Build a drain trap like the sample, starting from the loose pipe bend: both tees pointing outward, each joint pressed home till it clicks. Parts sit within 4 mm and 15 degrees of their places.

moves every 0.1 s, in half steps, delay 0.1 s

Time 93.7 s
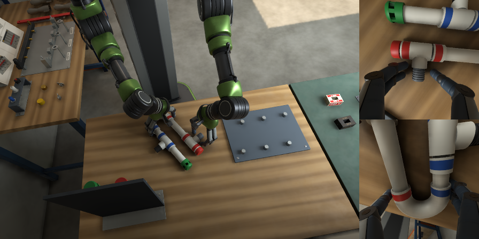C559 R470699363496600504422499438104t500441647i512564648m488560648e417623423 L509698346473594477436501577047t500531645i512470646m488465646e522605420

R499492502t500509501i500492502m500494501 L504492506t500503500i500497500m500495501
R499474502t500500501i500498500m500500501 L507476511
R497450503497500497500t500490499i500504499m500506499 L516452516494500500500m500497501
R493426510488500490500t500488498i500506498m500508498 L524430524485500500500m500504500
R488422519478500483500t500488498i500507498 L528422530473500500500m500506500
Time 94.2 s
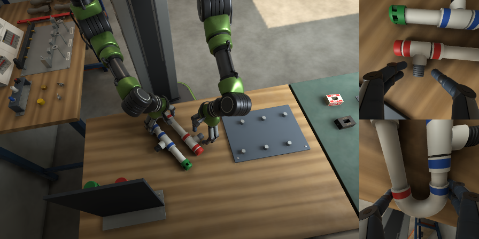C559 R470695363497600503422499438106t500439647i512563648m488562648e416623424 L510694346474593476436502577053t500534645i512468646m488461647e522608424

R481432527472498476500t500494499i500504499m500504499 L529428533462500500500
R478446529467498473500 L528438530454500500500
R479456527464498469500 L527446527452500499500
R479462525462500469500 L524456522456500501500
R479466525464500469500 L520466517464500501500
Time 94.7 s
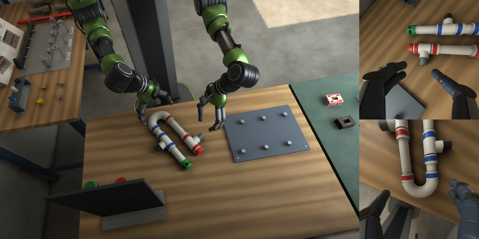C559 R467682367515597481422500437120t500431645i512568647m488568646e407623442 L516680352474583450436524573050t500534645i512467646m488466647e521619447

R480470523467498473500 L513476511475500500500
R483474520472498476500 L506486506485500500500
R489482515480500483500
hold
hold
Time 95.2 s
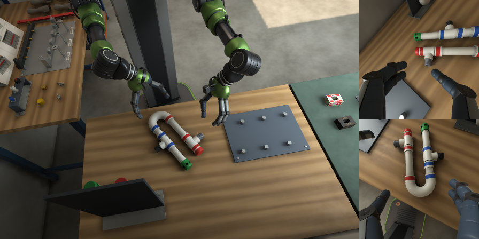C559 R464676371532587463423501436120t500431645i512568647m488568646e401619460 L519676353473575439436534569050t500534645i512467646m488466647e519621457

hold
hold
hold
hold
hold
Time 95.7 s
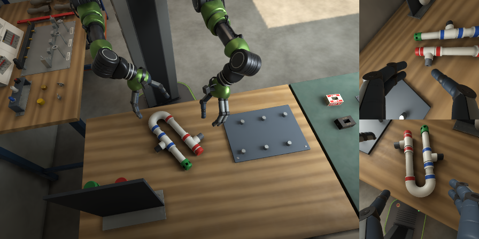C559 R463676371532587462423501437120t500431645i512568647m488568646e400618461 L519676353473575439436534569050t500534645i512467646m488466647e519621457

hold
hold
hold
hold
hold
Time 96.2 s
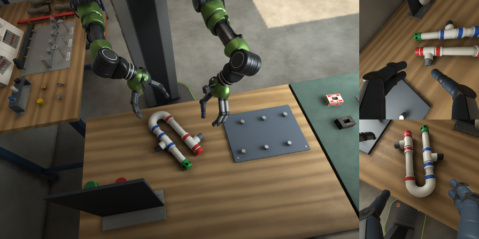C559 R463676371532587462423501437120t500431645i512568647m488568646e400618461 L519676353473575439436534569050t500534645i512467646m488466647e519621457

done
